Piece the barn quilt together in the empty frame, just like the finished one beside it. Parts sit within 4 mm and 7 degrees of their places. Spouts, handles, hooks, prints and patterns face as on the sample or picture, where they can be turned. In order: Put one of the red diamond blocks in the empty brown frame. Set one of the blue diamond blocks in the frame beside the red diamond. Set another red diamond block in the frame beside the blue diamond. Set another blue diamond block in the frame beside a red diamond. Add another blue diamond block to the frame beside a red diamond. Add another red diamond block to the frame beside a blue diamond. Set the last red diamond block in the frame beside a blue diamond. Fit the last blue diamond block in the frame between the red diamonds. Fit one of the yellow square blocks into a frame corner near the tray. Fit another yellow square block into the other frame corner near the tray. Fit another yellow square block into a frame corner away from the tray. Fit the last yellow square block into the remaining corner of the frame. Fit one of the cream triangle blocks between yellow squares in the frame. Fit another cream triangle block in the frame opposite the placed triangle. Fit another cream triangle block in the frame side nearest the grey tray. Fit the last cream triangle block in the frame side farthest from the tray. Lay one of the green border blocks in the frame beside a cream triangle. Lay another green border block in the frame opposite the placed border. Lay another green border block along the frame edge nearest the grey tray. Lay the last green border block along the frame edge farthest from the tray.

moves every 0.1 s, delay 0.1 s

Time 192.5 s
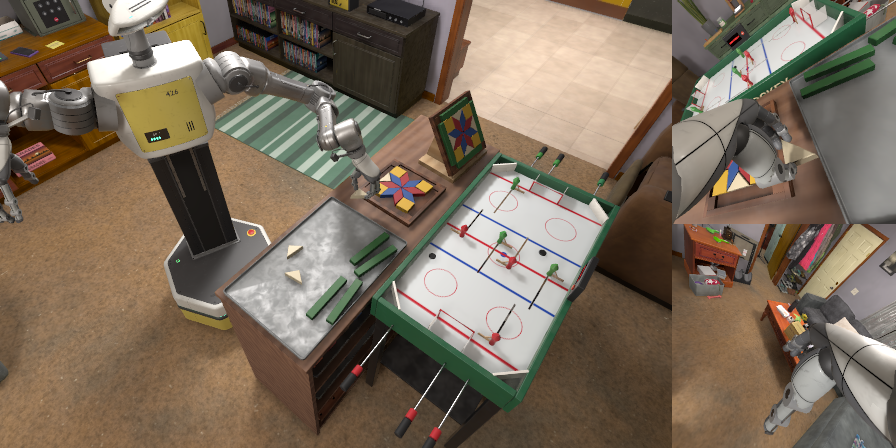C550 R317672416500600500505500400104t509490633i525612635m507613635r489613631e231635458 L529758507484598507411482543031t515474633i526425635m506428635r489455562e485722596

L545497503501481499500
L544499503499481495500t500495499
L543501503499481492500t500495499
L545503505499481491500t500495499
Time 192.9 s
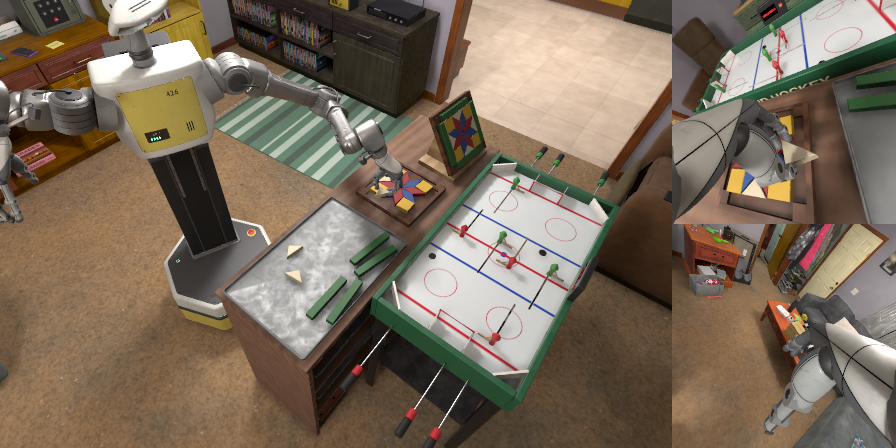C550 R317672416500600500505500400104t509490633i525612635m507613635r489613631e230635458 L548758508486599502403485517031t515474634i526425635m506428635r489455562e489723588

L549505506500481491500t500495499
L550507507500482491500t499495499
L550509507500484492500t499495499e509499476
L545510508501486493500t499495499
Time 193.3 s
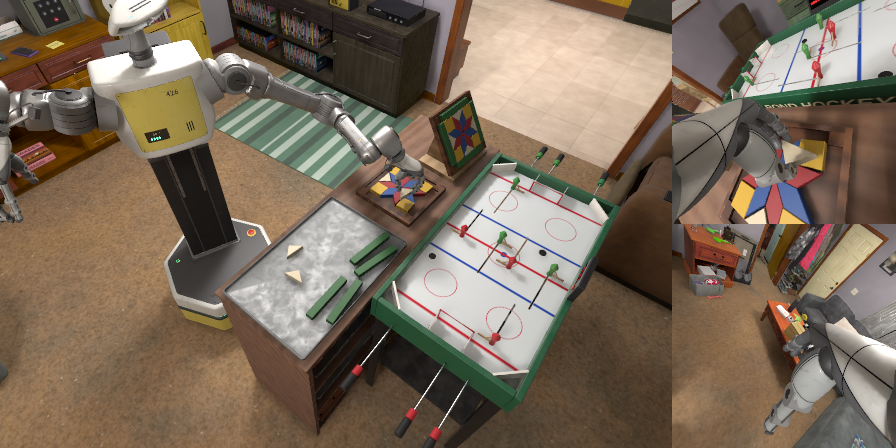C550 R317672416500600500505500400104t509490633i525612635m507613635r489613631e230635458 L569761511495600499401495491031t515474634i526425635m506428635r489455562e492723579

L538510507501488494500t499495499m501501499
L527511504501492495500t499495499
L516510503501495497500t499495499
L507507502t499495499
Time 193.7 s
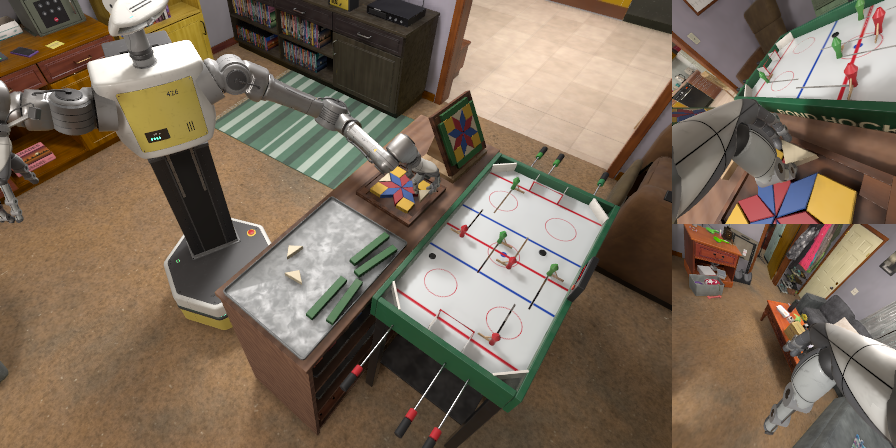C550 R317672416500600500505500400104t509490633i525612635m507613635r489613631e230635458 L582765513500600500402500478031t515474634i526425635m507428634r489455562e495723571

L501503500t499496499i499504499
Lt499497499m500500501r500500501
L498499500500500499500t499497499
Lt499496500r500500502
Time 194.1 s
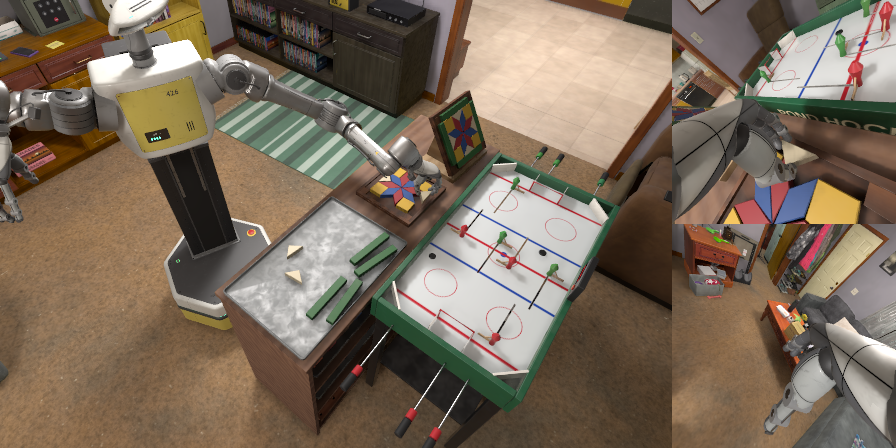C550 R317672416500600500505500400104t509490633i525612635m507613635r489613631e230635458 L583766513501600501403501478032t514475633i526425635m506428635r489455563e495724571

L499501501t499496500i499503500
L500505501499501501500t499496500
L500508501t499496499m500500499
L499510501t499497499i499504499
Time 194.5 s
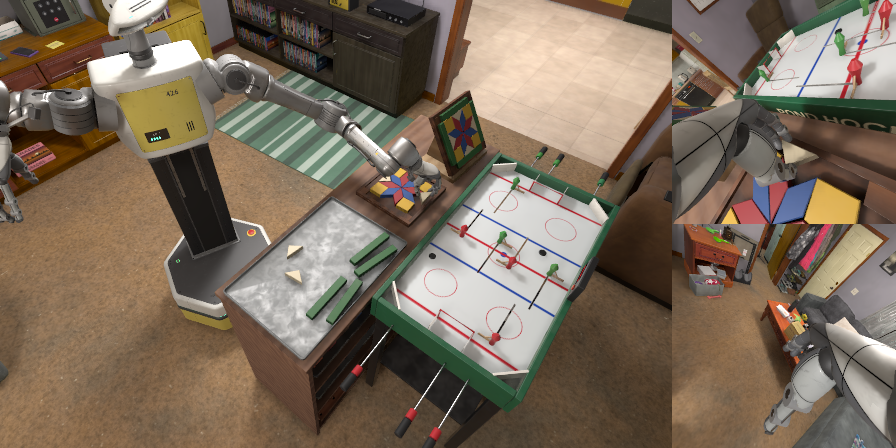C550 R317672416500600500505500400104t509490633i525612635m507613635r489613631e230635458 L583768513500600500402500478032t514474634i526425636m506427635r489455564e494724570

L499509500t499497499
L499507500t499497500m501500500
L499503501t499496499
L499501501t499496499
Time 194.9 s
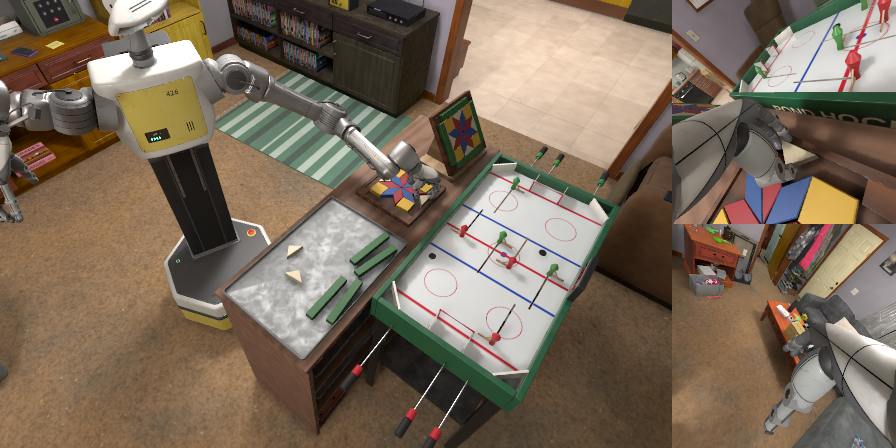C550 R317672416500600500505500400104t509490633i525612635m507613635r489613631e230635458 L583772513500600500402500478032t514475634i526425636m507427634r489455564e494726570

Lt499496499
Lt499497500
Lt499497500
Lt499496499
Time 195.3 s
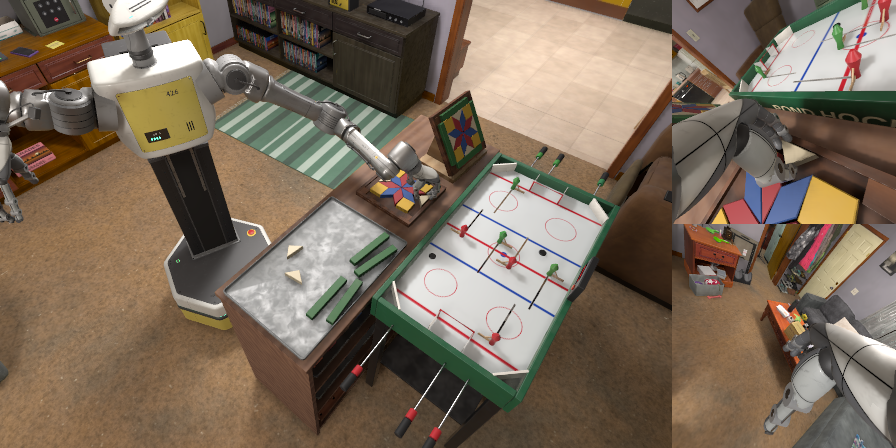C550 R317672416500600500505500400104t509490633i525612635m507613635r489613631e230635458 L583772513500600500402500478032t514475634i526425636m507427635r489455564e493726570

Lt499496499
L499498500t499496499
Lt499497499
Lt499497499
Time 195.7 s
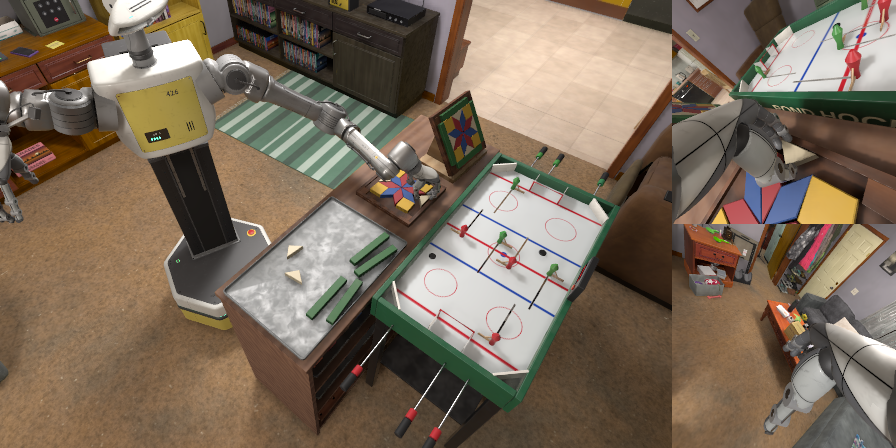C550 R317672416500600500505500400104t509490633i525612635m507613635r489613631e230635458 L583772513500600500402500478032t514474634i526425636m507427635r489455564e493726570

Lt499497500
Lt499496500
Lt499506500i500498500
Li499496501
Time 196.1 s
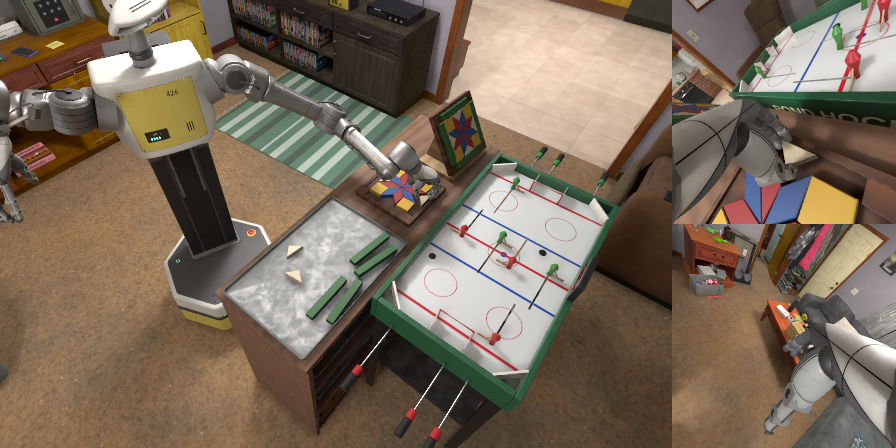C550 R317672416500600500505500400104t509490633i525612635m507613635r489613631e230635458 L583772513500600500402500478033t514476634i526425636m507427635r489455564e494726570

Lt499506500
Lt499506500i499496501
Lt500503500i499498500
hold
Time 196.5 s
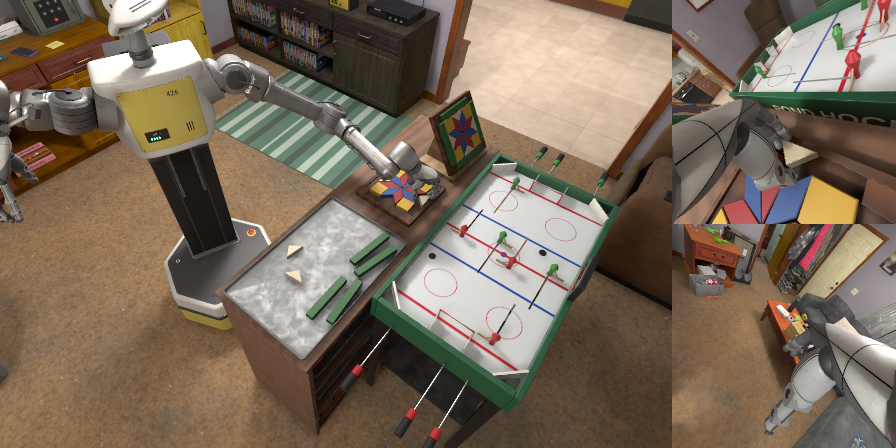C550 R317672416500600500505500400104t509490633i525612635m507613635r489613631e230635458 L583772513500600500402500478043t513483634i525420637m507427635r489455564e494726570

Li500498500
Li500498500
hold
Li501498500
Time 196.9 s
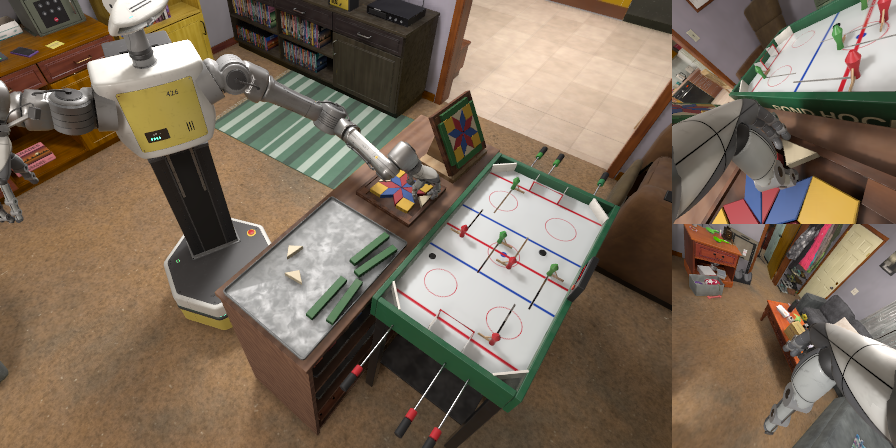C550 R317672416500600500505500400104t509490633i525612635m507613635r489613631e230635458 L583772513500600500402500478044t513483634i525419636m507427635r489455564e494726570

hold
Li501498500
hold
L499498501500500501500t500497500i499502499m500491501r500501506
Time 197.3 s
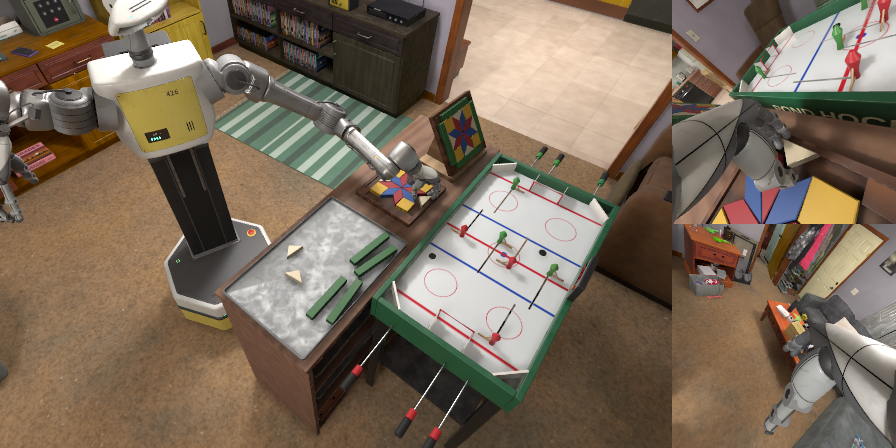C550 R317672416500600500505500400104t509490633i525612635m507613635r489613631e230635458 L583772513500600500402500478045t513483634i526417636m507427635r489455564e494726570

L500492501499500505500t500498500i499501499m500490501
L501486499498500510500r500501505
L499486491498500510500r500501503
L496490481498500508500
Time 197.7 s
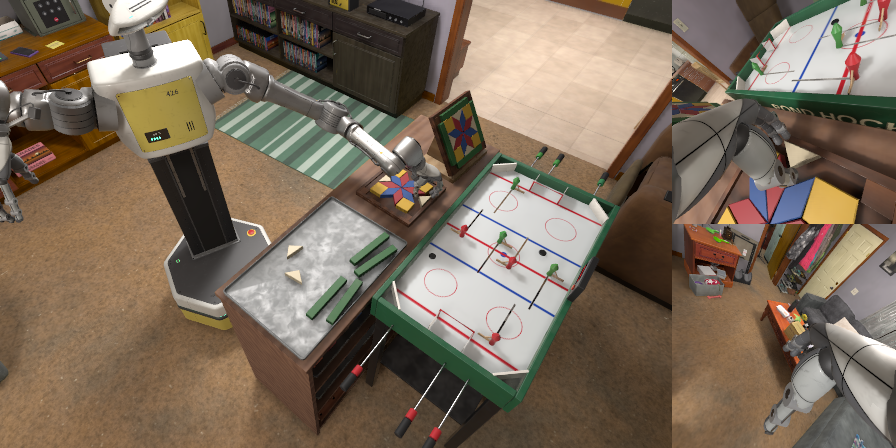C550 R317672416500600500505500400104t509490633i525612635m507613635r489613631e230634458 L583768511489599497403489478047t513481634i525418636m507418635r489456571e496722566

L495496477499500506500
L495499479499500505500
L496504487499500504500
L497507495
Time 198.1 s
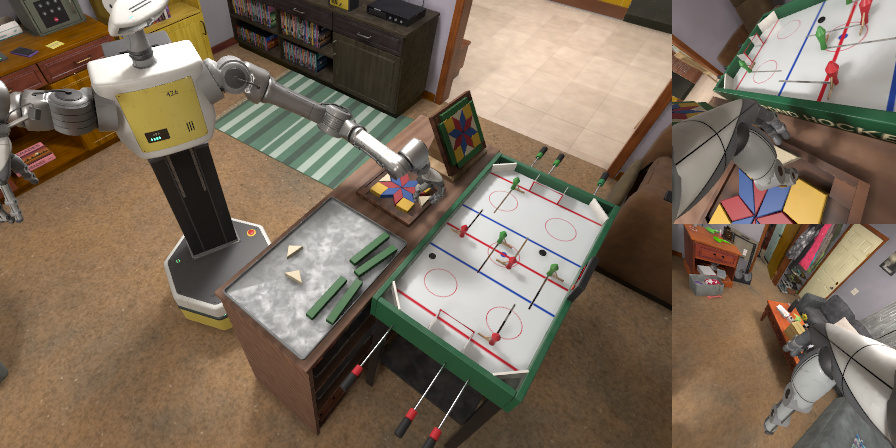C550 R317672415500600500505500400104t509490633i525612635m507613635r489613631e230635458 L581768503481598496404481479047t513481634i525418636m507417635r489457572e498721558

L496506501
L493503505
L490500506e498502512
L488499507
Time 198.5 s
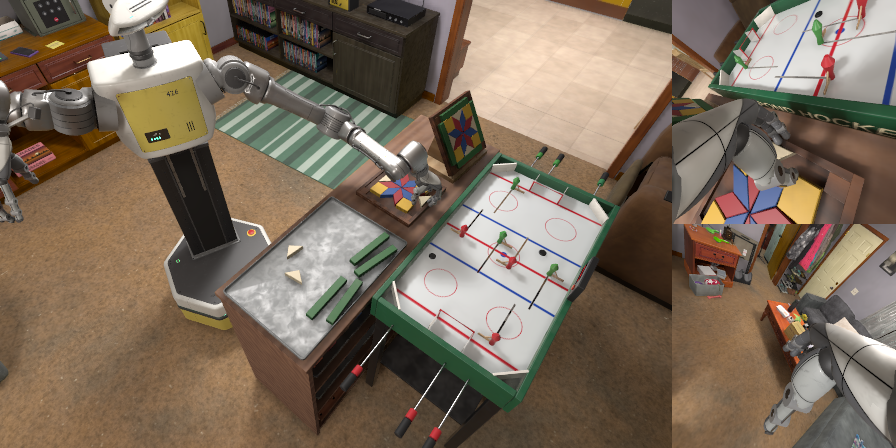C550 R317672416500600500505500400104t509490633i525612635m507613635r489613631e230635458 L578770504481598496404481479047t513481634i525418636m507417635r489457572e497723561

L487499507
L488499506
L492499504
L495500503
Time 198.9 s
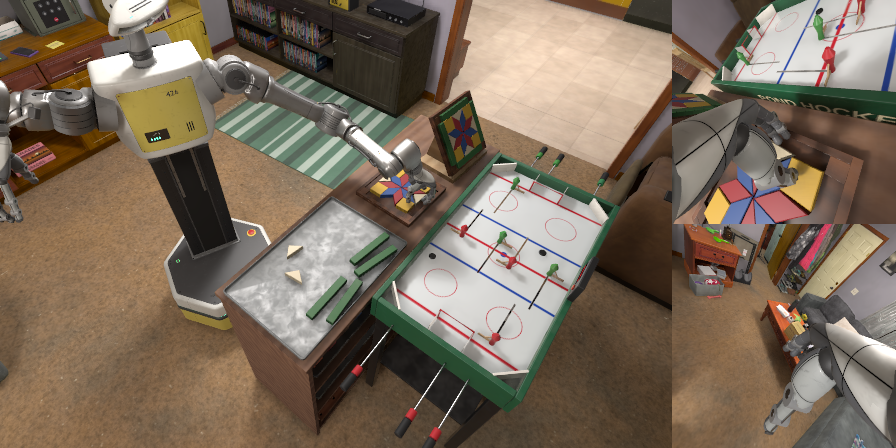C550 R317672416500600500505500400104t509490633i525612635m507613635r489613631e230635458 L574770506481598496404481479047t513481634i525418636m507417635r489457572e495724566

hold
hold
hold
L500497500t499503500i500497500m499496500
L500495499t499505500i500495500m499494500
